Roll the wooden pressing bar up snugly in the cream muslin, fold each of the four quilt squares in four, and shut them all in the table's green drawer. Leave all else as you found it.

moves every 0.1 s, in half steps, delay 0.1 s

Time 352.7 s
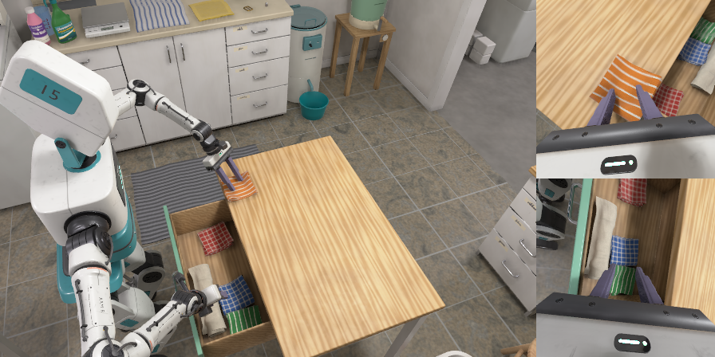C548 R453820407525586545587459529047e407719323 L463810525546585473448500414049e370735581

L476500492
L486500494
hold
hold
hold
L496500500
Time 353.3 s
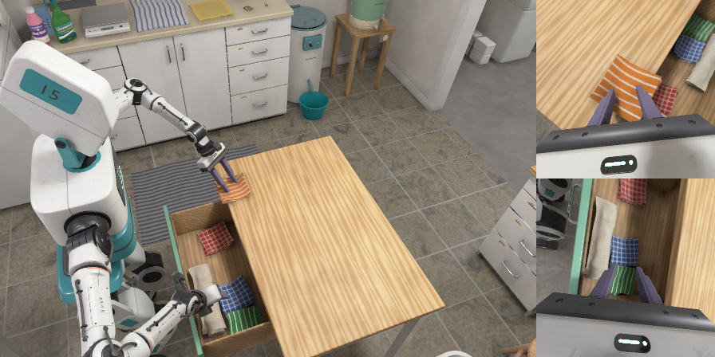C548 R453820407526586545587459529047e407719323 L460810524545585473448500414049e368735582

L492498498500500500503
L490488498500500500503
L492476500
L492466500
L492466500500500500503
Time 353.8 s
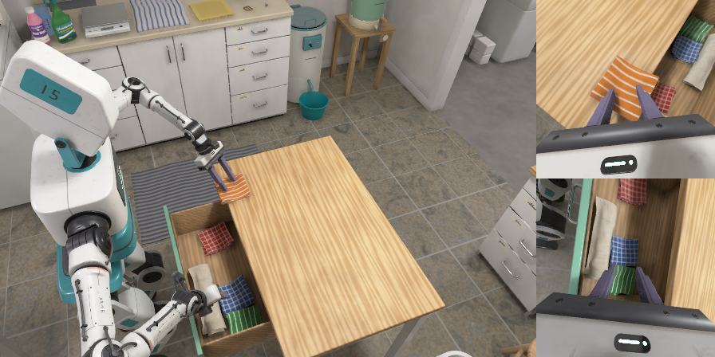C548 R453820407526586545587459529047e407719323 L457806524545585473448500414052e366733583

L492474500502502498500e492482506
L490484496504504498500
L488488494508504496500
L488490494512506492500
L486492494518510488500
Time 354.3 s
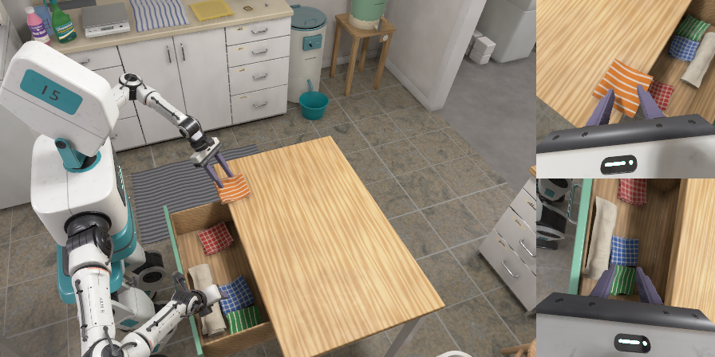C548 R453820407526586545587459529047e407719323 L455801523548584476446507416053e364730584

L484494494522512488503
L484494492526514486500
L484494492528514486500
L484496492528514486500
L484496492530514486500
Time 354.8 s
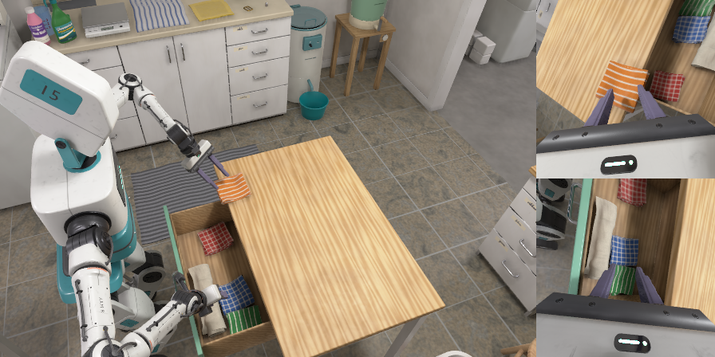C548 R453820407526586545587459529047e407719323 L450799521557582490438534429056e364731584

L484498490530512486500
L484498492528512486500
L486498492526510488500
L486500494526508490500
L486504492526506490500
